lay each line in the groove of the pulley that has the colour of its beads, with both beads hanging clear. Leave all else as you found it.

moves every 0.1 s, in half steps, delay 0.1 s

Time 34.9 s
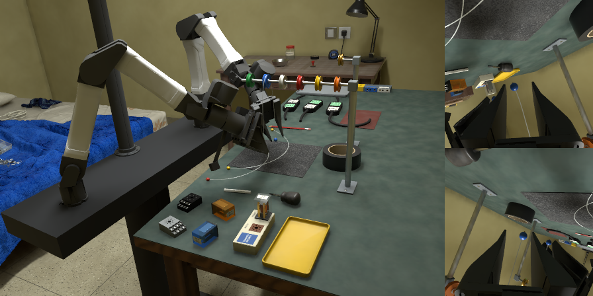C524 R518619502582553522463521591036 L531618528527552419596479519036

R403506505503516522500 L459506595518482515500
R399510508504520526500 L456518610523476520500
R408514508504524528500 L456528610526474523500
R424518510504526530500 L463530600526474523500
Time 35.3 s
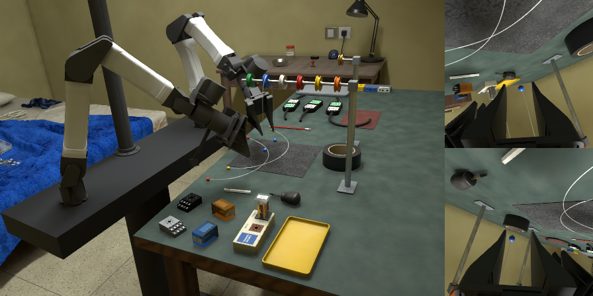C524 R505620503577562515469514594036 L525619543530563428595485527036

R440520515504526530500 L473526592526474523500
R449522519505526532500 L480524586526474523500
R462514523504526528500 L483526583526472525500
R471514525504526528500 L485524579526472525500
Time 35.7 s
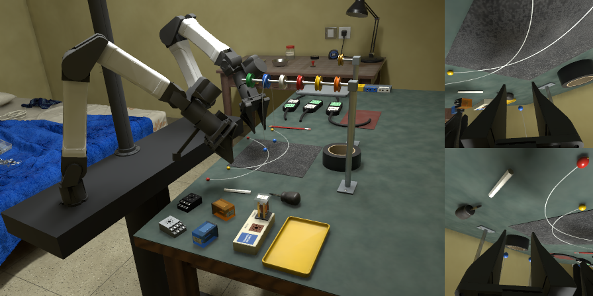C524 R495625506565575507482507598036 L521624558530577443592493539036

R468522521504528530500 L488518576526474523500
R461526519503528532500 L488518576526474523500
R457526518503526532500 L487520581527474523500
R455524520503526532500 L485518583527474523500
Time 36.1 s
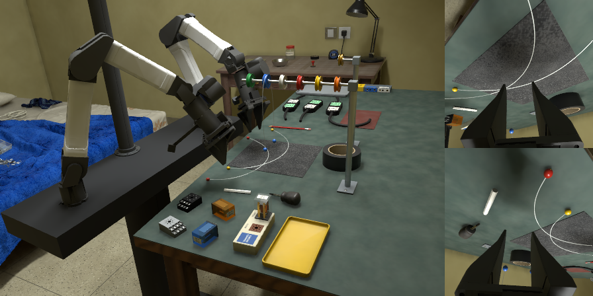C524 R489628509552585500496502600036 L518628571526588460586498551036

R456520522505526532500 L485516583526476523500
R456518522505526532500 L487514581526476523500
R455518520504524530500 L487516579525476521500
R456530516504520528500 L488522568522480518500
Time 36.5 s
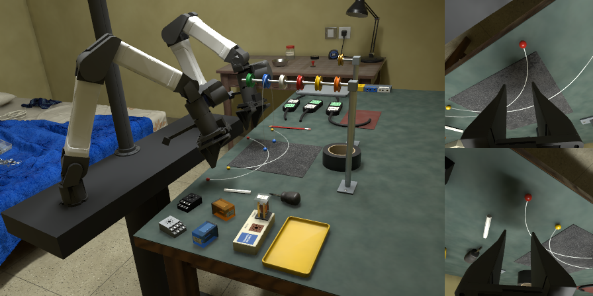C524 R480631512534594496513500599036 L515632586517596479577500564036

R457540511501516524500 L491530553517484513500
R469536509500512518500 L495526534510490508500
R483522508 L494520520
hold
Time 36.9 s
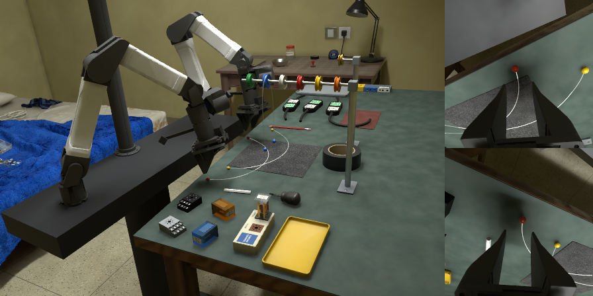C524 R476636513525597494519501598036 L515635591515598484573500568036

hold
R497528507 L494526501
R500546508 L491542498
R500552508 L491548498
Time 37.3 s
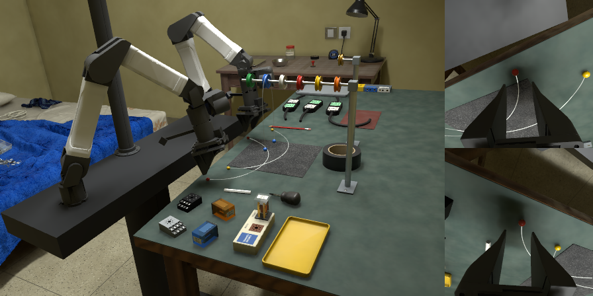C524 R476639514525597494519501598036 L515638591514598485573500568036

R497544507 L493540497
R495534503 L496530499
R495528503 L496522499
R492524502 L496518501
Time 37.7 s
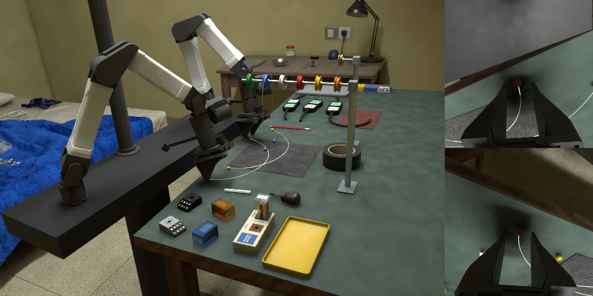C524 R477644514525597494519501598036 L514644590514598485573500568036

R492522502 L496514501
hold
R495514503
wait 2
R495514503500500502473 L497506503502500500473
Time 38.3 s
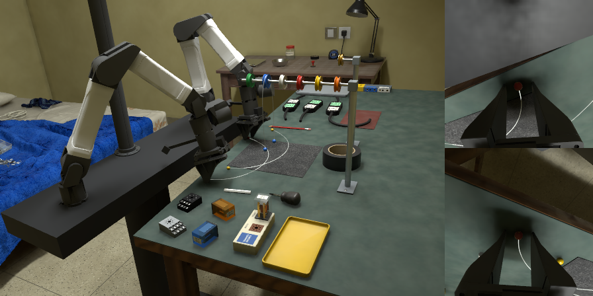C524 R477644514525597494519501598036 L514644590514598485573500568036

hold
hold
L498504500502500502497
hold
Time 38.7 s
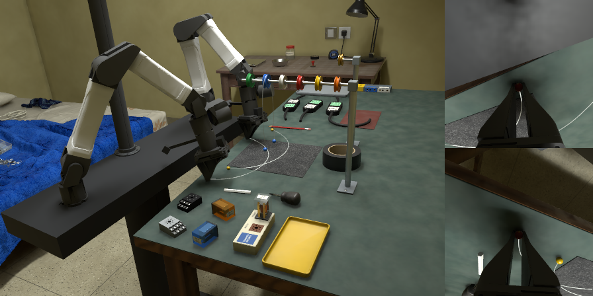C524 R477644514526596494519501598011 L514645590514598485573500568010

hold
R489502496498498502500 L500488500500502498500
R483480487498496500500 L504464501497504495500
R478448472497490497500 L512436499492508492500
R474414455495486489500 L524408497488512484500
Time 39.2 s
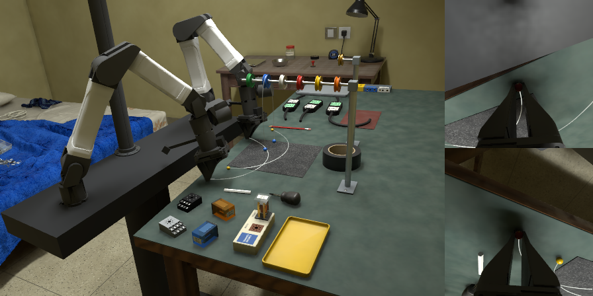C524 R476644513525597494518502598011 L513642591514598484574500567010

R480388445493484479500 L532394497486514481500
R484380438492482475500 L532388495483516479500
R482382434492482475500 L527386494481518480500
R476386436491482479500 L523386495481518480500
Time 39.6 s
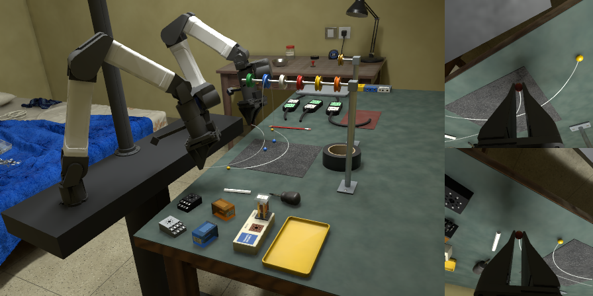C524 R473625505537593495508503600011 L518626590522594475579498561010

R477384440491482479500 L523384493483518479500
R482376447493480477500 L523382491483518479500
R485372450494480475500 L522382487483518479500
R487368452494480475500 L519382482481518480500
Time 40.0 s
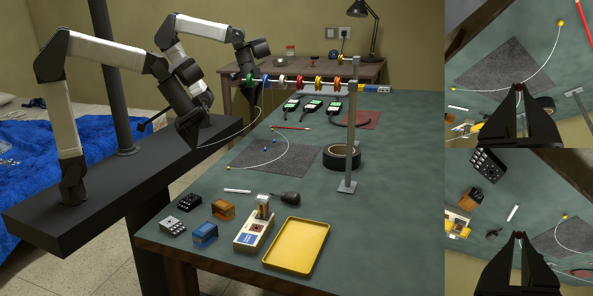C524 R470604495551586496496506600011 L523605588530587462585494551010

R490362455496480472500 L518382478481518480500
R491360459496480472500 L517382474482518481500
R496362462494480473500 L518384471482518481500
R504364462492478473500 L522384469481520480500
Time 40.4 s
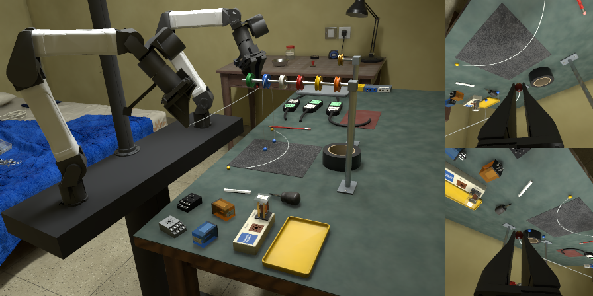C524 R469585489562578500487510599011 L525588585534580451589489544010

R526374458492478471500 L535388462479522478500
R553388452492478471500 L552392450478524474500
R578412444492478471500 L572408443478524474500
R599440439492478473500 L583430441480524476500
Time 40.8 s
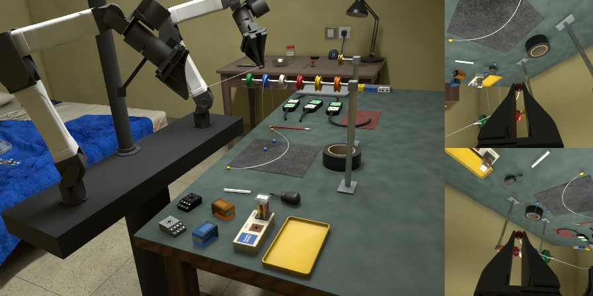C524 R475565482573568505477517596011 L532570578537569438592482535010

R613464436492478473500 L593448439483524479500
R616478432492480475500 L601462437484524481500
R618484429492482475500 L603470437484522481500
R618486429492482475500 L601476437484522481500
